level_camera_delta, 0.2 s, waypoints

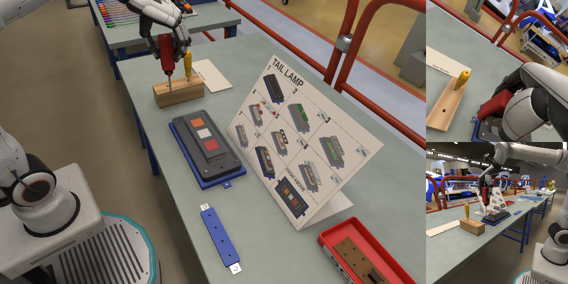R -149 426 809, -1 100 -1, 97 1 25, 36, tips 22 42 175, 30 98 178, 6 99 178, -18 93 173, -39 97 155. Base. Camera 1533, 0 72 70, 100 0 0

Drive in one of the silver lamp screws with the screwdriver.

R512507456498512500485t504531489i499476493m500490497r500500500l500500500 B500500500
